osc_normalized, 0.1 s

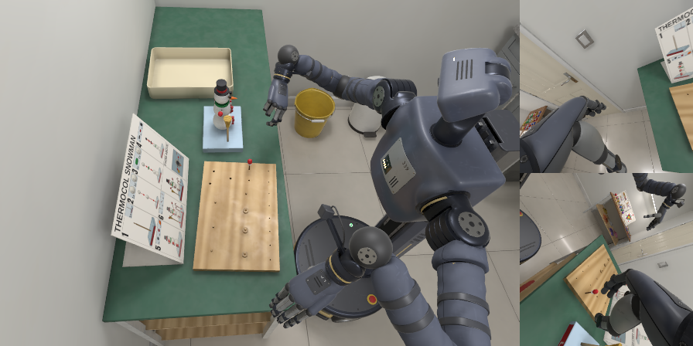R 424 -336 192, 41 10 -90, -4 99 9, 36, tips 15 22 124, 24 73 125, 6 73 125, -10 40 66, -22 39 60. L 463 316 349, 0 0 -100, -92 -38 0, 96, tips 15 12 123, 21 -106 124, 4 -106 125, -13 -107 122, -28 -104 102. Base. Camera 619 469 1090, -12 -53 -84, -99 11 7

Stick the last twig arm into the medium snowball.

[0.025, 0.109, -0.052, -0.016, -0.056, 0.097, 0.21, 0.000, 0.000, 0.000, 0.000, 0.000, 0.000, 0.000, 0.000, 0.000, 0.000, 0.000, 0.000, 0.000, 0.000, 0.000, 0.000, 0.000, 0.000, 0.000, 0.000, 0.000, -1.00, 0.000, 0.000, 0.000, 0.000, 0.000, 0.000, 0.000, 0.000, 0.000, 0.000, 0.000, 0.000, 0.000, 0.000, 0.000, 0.000, 0.000, 0.000]
